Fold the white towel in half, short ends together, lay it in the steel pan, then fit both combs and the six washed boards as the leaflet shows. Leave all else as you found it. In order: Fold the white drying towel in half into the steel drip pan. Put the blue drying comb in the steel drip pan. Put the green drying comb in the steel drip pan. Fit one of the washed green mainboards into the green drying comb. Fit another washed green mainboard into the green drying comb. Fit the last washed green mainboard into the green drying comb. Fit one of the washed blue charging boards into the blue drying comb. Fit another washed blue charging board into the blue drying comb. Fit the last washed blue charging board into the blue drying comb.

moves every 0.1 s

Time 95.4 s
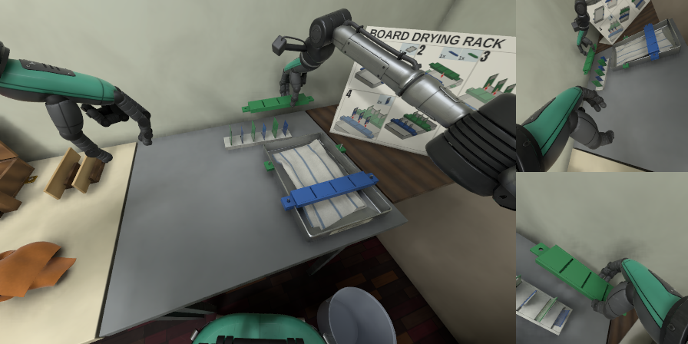C550 R522568387500600500470500595044t515522624i523581626m506580625r490542556l478542551e570536291 L441549307500600500433500425048t515484624i524422626m507422625r490460566l479461559e371529231 E501532

hold
R500499500
hold
hold
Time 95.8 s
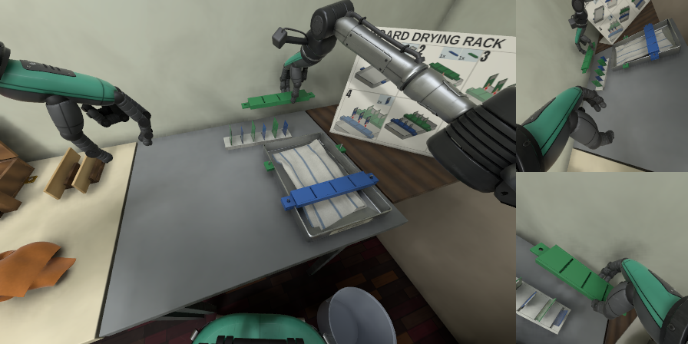C550 R522566387500600500470500595044t515522624i523581626m506580625r490542556l478542551e570535291 L441549307500600500433500425048t515484624i524422626m507422625r490460566l479461559e371529231 E501532

hold
R503497493500498501500
R506495484500496503500
R511494472499494504500
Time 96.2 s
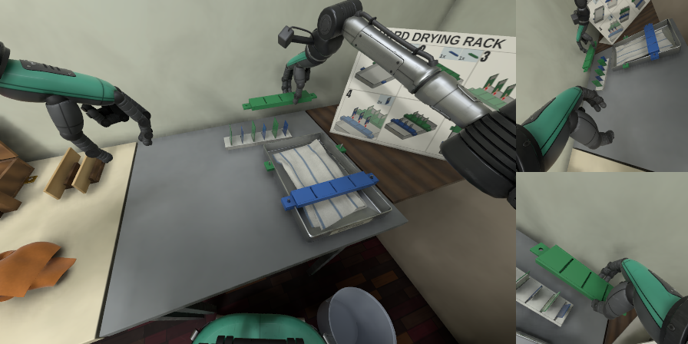C550 R523565382497600500466499594044t515522624i523581626m506580625r490542556l478542551e575536289 L441549307500600500433500425048t515484624i524422626m507422625r490460566l479461559e372529231 E501532

R514494463499494504500
R516496457499496502500
R516498454499498501500
R516500453e540504473
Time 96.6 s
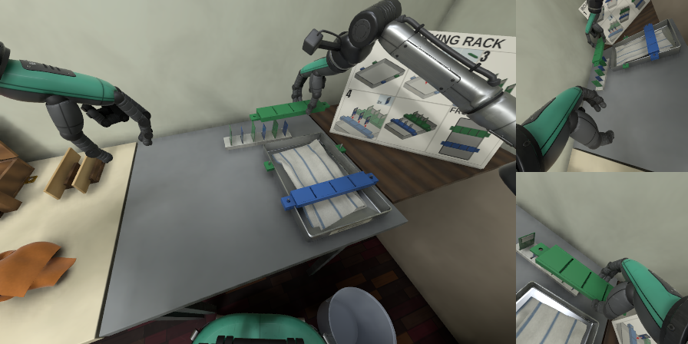C550 R530564364495600500462498592044t515522624i523581626m506580625r490542556l478542551e593541281 L441549307500600500433500425048t515484624i524422626m507422625r490460566l479461559e371529231 E501532

R516502454
R514507459
R512512465
R510517470
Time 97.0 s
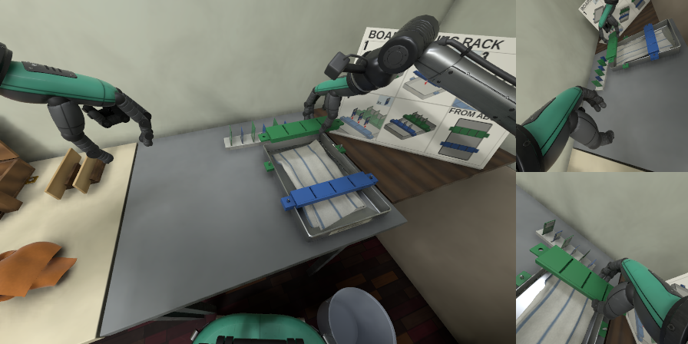C550 R536568349495600500462498592044t514522624i523581626m506580625r490542556l478542551e607544270 L441549307500600500433500425048t515484624i524422626m507422625r490460566l479461559e371529231 E501532

R509519474
R507516480
R504509488
R501504495
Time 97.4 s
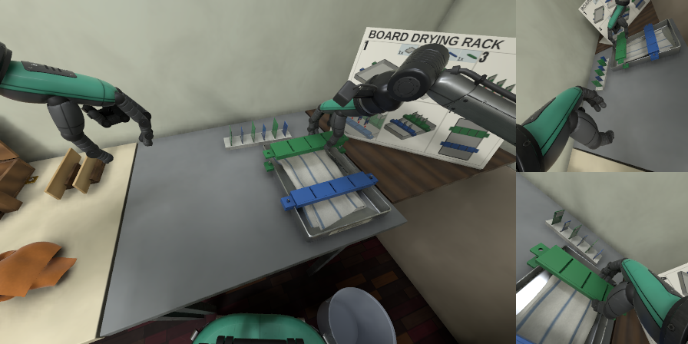C550 R539574340494600499461499592044t514522624i523581626m506580625r490542556l478542551e613545262 L441549307500600500433500425048t515484624i524422626m507422625r490460566l479461559e371529231 E501532

R501501498
hold
hold
hold
R501503497
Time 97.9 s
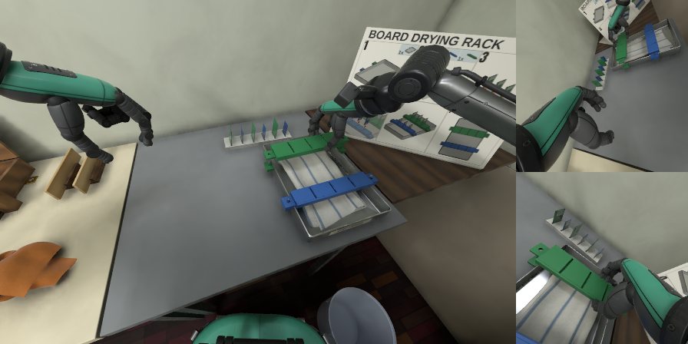C550 R539575340494600499461499592044t514522624i523581626m506580625r490542556l478542551e613545262 L441549307500600500433500425048t515484624i524422626m507422625r490460566l479461559e371529231 E501532

R502506494
R502506495499500500500
R501504497
R501503498
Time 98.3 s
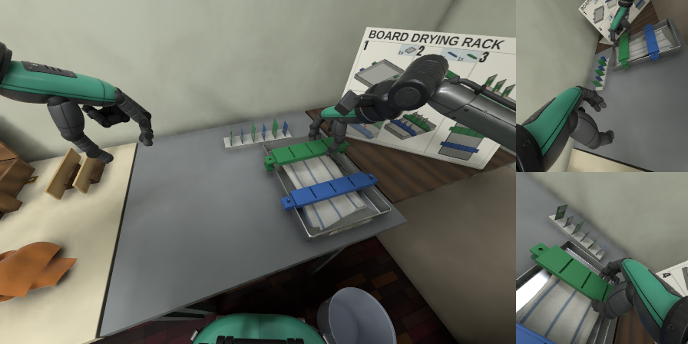C550 R540578338494600498461500592044t514522624i523581626m506580625r490542556l478542551e614546260 L441549307500600500433500425048t515484624i524422626m507422625r490460566l479461559e371529231 E501532

hold
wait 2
R499500500
R499502500
R500503500
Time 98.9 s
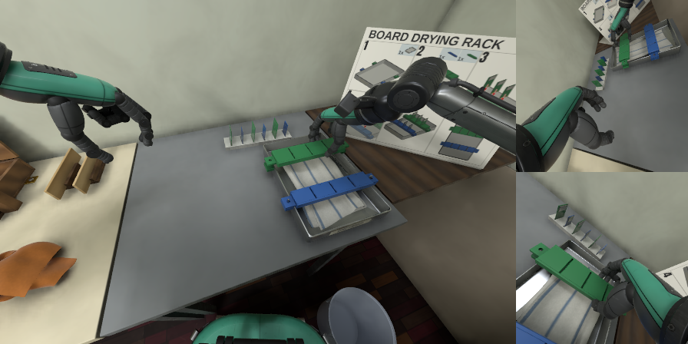C550 R540578338494600498461500592044t514522624i523581626m506580625r490542556l478542551e614546260 L441549307500600500433500425048t515484624i524422626m507422625r490460566l479461559e371529231 E501532

R501504500
R501505499
R500504499
R500504499
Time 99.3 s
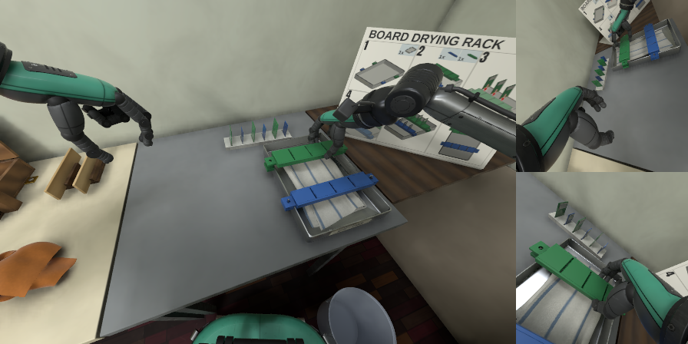C550 R540580338494600498461500592044t514522624i523581626m506580625r490542556l478542551e614547259 L441549307500600500433500425048t515484624i524422626m507422625r490460566l479461559e371529231 E501532

R500504499
R500503499
hold
hold
Lt500501500i500499500m500501500
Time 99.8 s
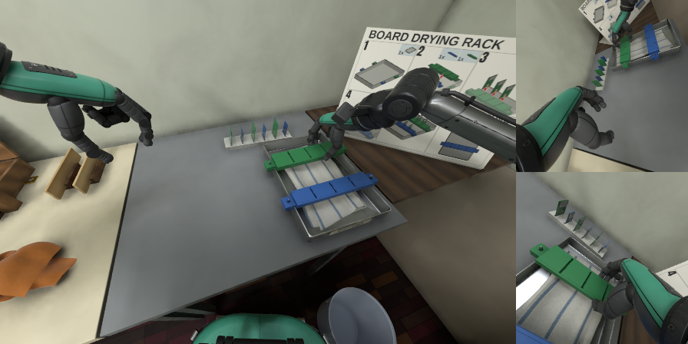C550 R540581338494600498461500592044t514522624i523582626m506580625r490542556l478542551e614547259 L441549307500600500433500425048t515484624i524422626m507422625r490460566l479461559e371529231 E501532

Lt500507501i499492501m499509497
Lt499516501i495482501m498526480
Lt500523499i493479499m499531461
Lt500521498i494482497m501521457
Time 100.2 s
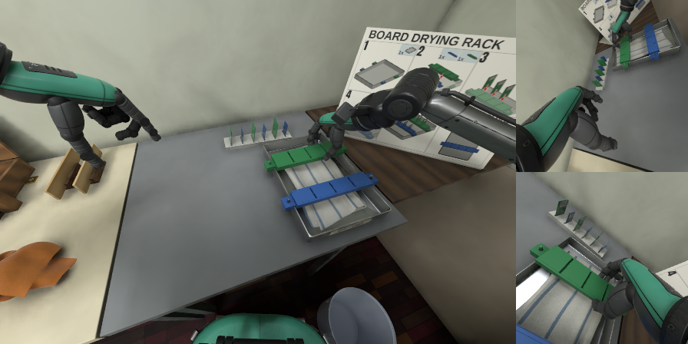C550 R540581338494600498461500592044t514522624i523582626m506580625r490542556l478542551e614547259 L441549307500600500433500425062t515504625i518401626m505453594r490460566l479461559e371529231 E501532

Li496490497m501508472
Lm501501489
Lm500501496
hold
R500501499500500499500t504535487i499481497m499481495r500501500 Lt500493502i500502501
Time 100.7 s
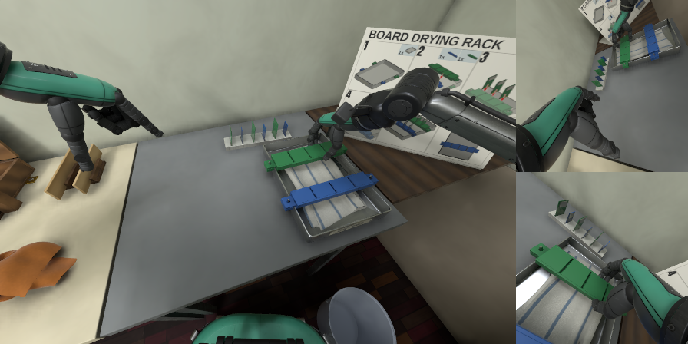C550 R540581338494600498461500592044t514522624i523582626m506580625r490542556l478542551e614547259 L441549307500600500433500425071t515512623i515396624m506457575r490460566l479461559e371529231 E501532

Rt501514497i500493499m500493499 Lt500488501i500508501
R501501499500500500500t500499500i500501500m500501500r500499500 Lt500485501i500512501
Rt500499500i500501500r500499500 Lt500489500i500513500
Rt500498500i500501500m500501500 Lt500489500i500511500
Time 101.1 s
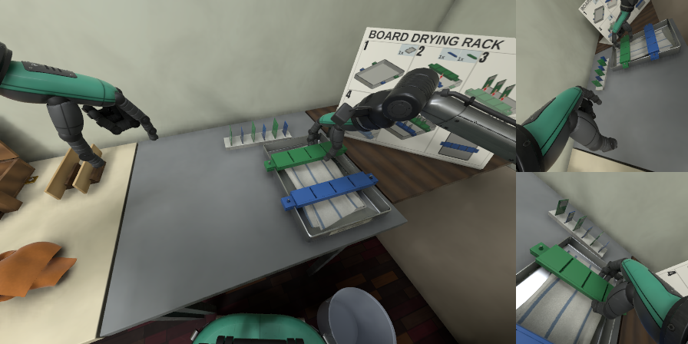C550 R540582338495600498461500592048t515521624i524584626m506583625r490541556l478542551e614547259 L441549307500600500433500425049t515497624i515409626m506457574r490460566l479461559e371529231 E501532

R500500500t500498500i500501500m500501500 Lt500488500i500512500
R500500500t500494500i500504500m500504500r500500501l500500501 Lt500488500i500512500
Rt500488500i500508500m500508500r500499504 Lt500489500i500511500
Rt500490500i500506500m500506500l501498505 Lt500491500i500512500
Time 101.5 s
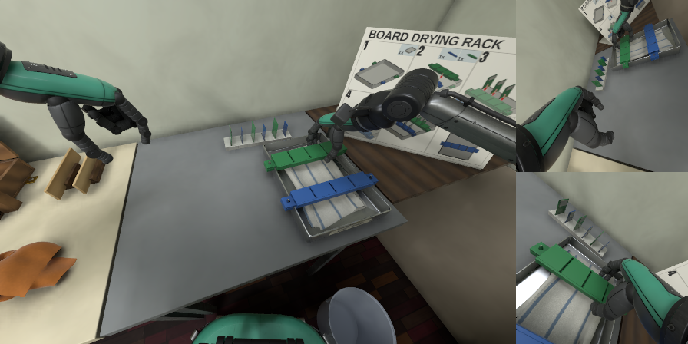C550 R540582338495600498461500592059t514514624i524589626m506587625r490541558l478541552e614547259 L441549307500600500433500425028t515483625i515424626m506457574r490460566l479461559e371529231 E501532

Ri500501500m500501500r500499506l500499504 Lt500492500i500512500
Rt501499500i500497500m500497500r500500505l500499502 Lt500491500i499506500
Ri500495500m500495500r500500504l500500502 Lt500501500
Ri500495500 Lt501490498i501512497m500500499r500500499l500500499
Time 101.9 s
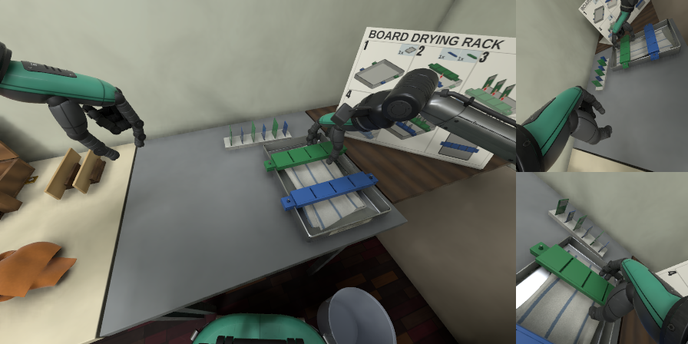C550 R540582338495600498461500592064t515509624i524588626m506587625r490540564l478540556e614547259 L441549307500600500433500425015t515475625i515433626m506457574r490460566l479461559e371529231 E501532

Rr500500502 Lt500498500i500503500m500499500r501500500l500501500
Rl500500502 Lt501494499i501506499r500500499
Lt501484495i502514495m500500498r500500498l500500498
R500499500 L501500500t499500500i500497500m500500501r500500501l501500500
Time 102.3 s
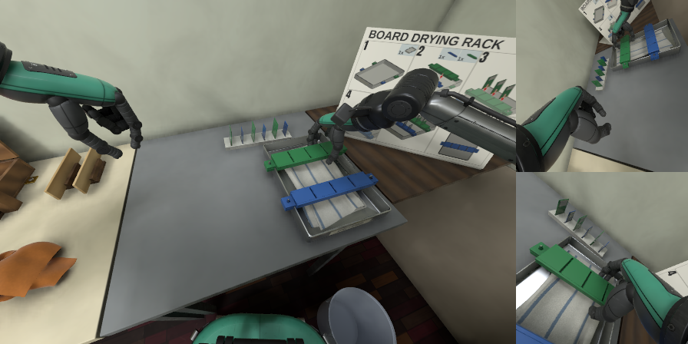C550 R540582338495600498461500592061t515509624i524585626m506585625r490540566l478540559e614547259 L441549307500600500433500425002t516466623i516444623m506456574r490460565l478461559e371529231 E501532

R500493500l501499501 L505500506i499492502m500500501r500500501l500500501
R500485500 L510500513t499509503
R503475499e501489502 L516502522502501501500
R506468499t500502500i500498500m500498500 L520504528504503502500
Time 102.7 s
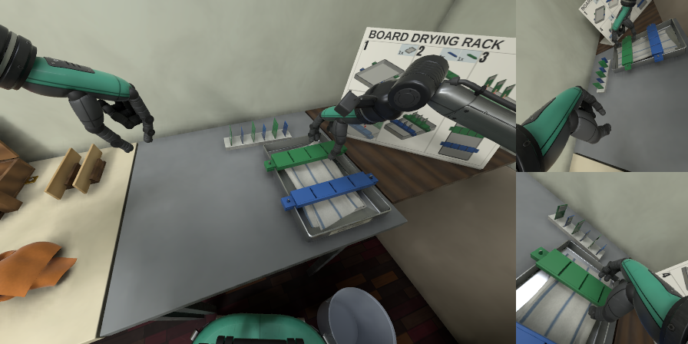C550 R540576338495600498461500592061t515509624i524585626m506585625r490540566l479539560e614545260 L445550313500600501433500426010t515471624i515436625m506456575r490460566l478461560e373529238 E501532

R511474498504496501500t500508500i500493500m500492500 L519506524508506504500
R515485496509490502500t500512500i500488500m500488500 L516509518512509506500e503496512
R521494494512488503500t500511500i500488500m500488500 L514510513514510506500e502499506
R524498495513488503500t500510500i500488500m500488500 L512510512515510506500e502503505
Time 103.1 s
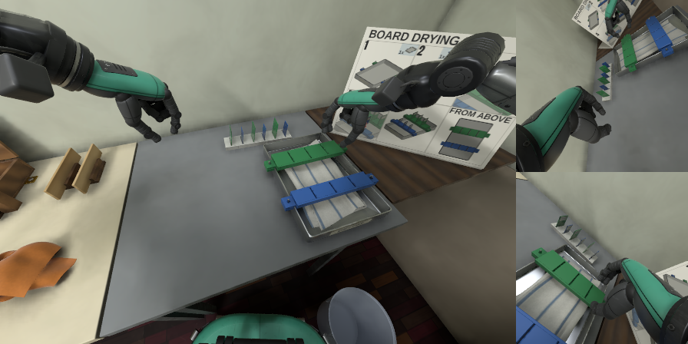C550 R546568337492599509451489587039t515520624i524574626m506574625r490540566l479539560e620542252 L452553322493598516425505435010t515471625i515436625m506456575r490460566l478461560e375527246 E501532

R525500495512487503500t500509500i500494500m500495500 L512512513514510506500e501505505
R525500495512487503500t500503500i500494500m500495500 L512511514514510506500e502502506
R525501495512488504500t500503500m500497500 L512512513514510507500
R525501495512488504500t500502499i500497499m500497499 L511512513514511507500
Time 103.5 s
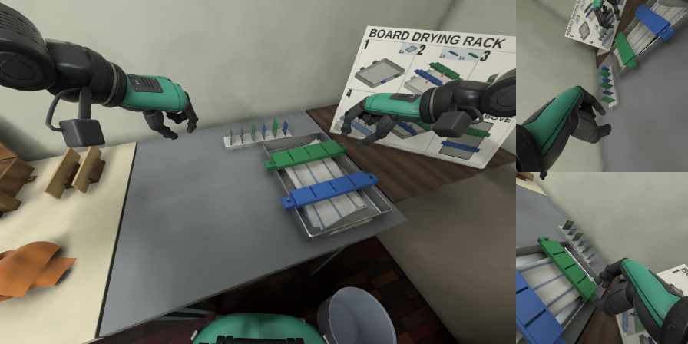C550 R557568335484596524437471572024t515526624i524565626m506566626r490540566l479539560e626538236 L457558329487592537415509448010t515471625i515436625m506456575r490460566l478461560e376528249 E501532

R526500496512488503500t501513497i499493498m500493498r500500498l500500498 L511512513514511506500
R526500496512487502500t499500500i500499500m500499500r500500499l500501500 L511512513514510506500
R526501496512487503500t500506498i499497499m500497499r500500499l500500499 L512512514514510506500
R526501496512488503500t499496502i500503501m500503501r500500501l500500501 L512511514514510506500
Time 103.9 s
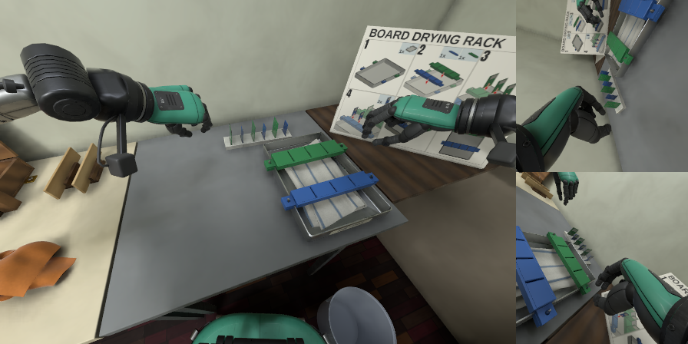C550 R568568334474589537427456553015t515532623i523562625m506562625r490540565l479539559e628534227 L462562336486581557407509464010t515471625i515436625m506456575r490460566l478461560e378531252 E501532

R525501496512488503500t500497501 L513511517513509505500
R523500496512488503500 L516511521510508505500
R518500498510490502500 L522512529506505503500
R512500499507493502500 L527511536
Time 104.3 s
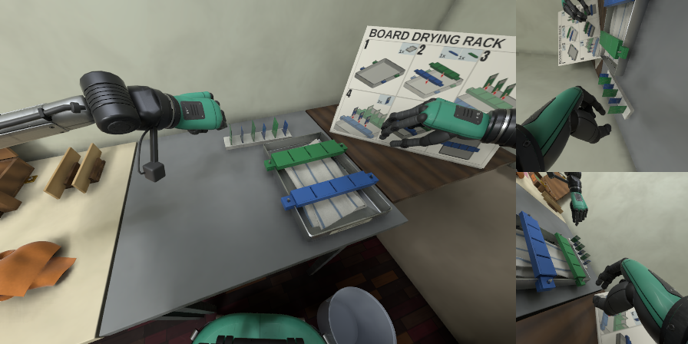C550 R577568333464581547423446533020t515529624i523564625m506564625r490540566l479539559e628532224 L469567346488571570403506476010t515471625i515436625m506456575r490460566l478461560e382533261 E501532

R506501499 L522509530e521501528
L513504517
L505500507
R499499499
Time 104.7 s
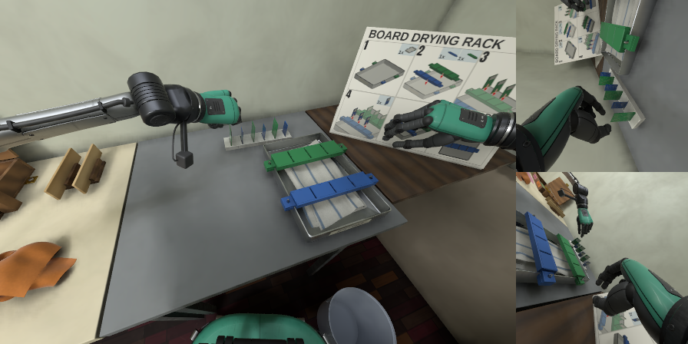C550 R579568333461579548422444529020t515529624i523564625m506564625r490540566l479539559e628533224 L476570355488571570403507476010t515471625i515436625m506456575r490460566l478461560e389534269 E501532

L499500501
hold
hold
hold
L500503501
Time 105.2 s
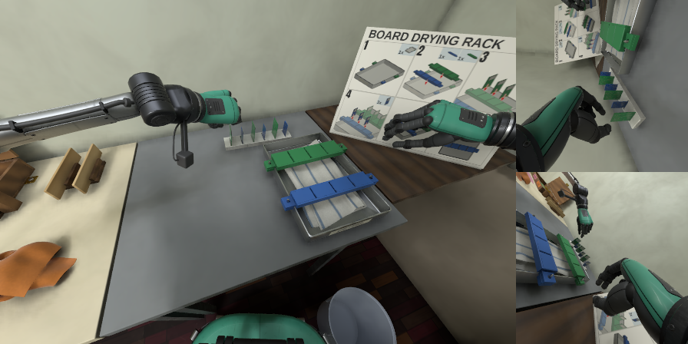C550 R579568333461579548422444529020t515529624i523564625m506564625r490540566l479539559e628533224 L476570355488570570403507476010t515471625i515436625m506456575r490460566l478461560e389534269 E501532

L500507503
L500512505
L499515507500499500500
L499517508
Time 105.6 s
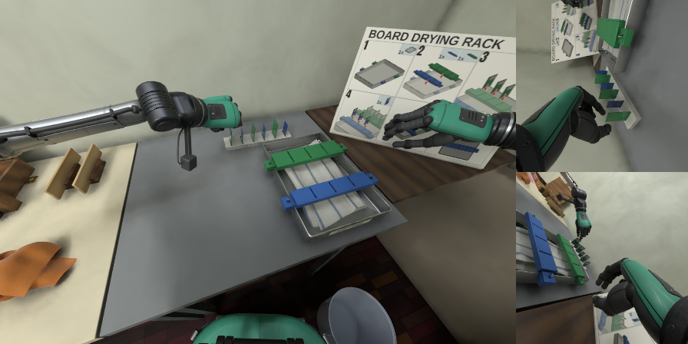C550 R579568333461579548422444529020t515529624i523564625m506564625r490540566l479539559e628533224 L476575358487571570403507476010t515471625i515436625m506456575r490460566l478461560e390536270 E501532

L500517508t500495500i500503500
L500513506t500493500i500505500
L499508504t500493500i500505500
L499504502t500494500i500505500
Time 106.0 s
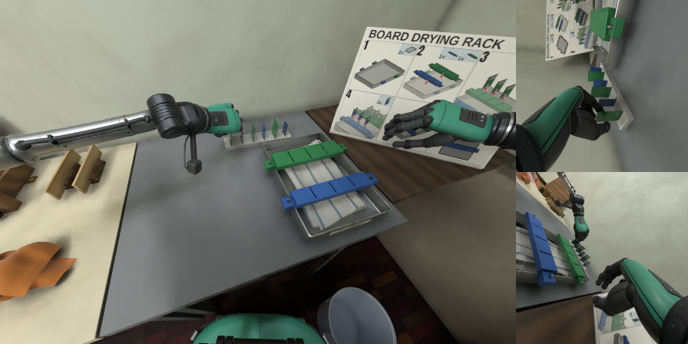C550 R579568333461579548422444529020t515529624i523564625m506564625r490540566l479539559e628533224 L475581360487571570403507475002t515465625i516440626m506456575r490460566l478461560e391539271 E501532

Lt500495500i500505500
Lt500495500i501505500
Lt500495500i501506500
Lt501494498i501506498
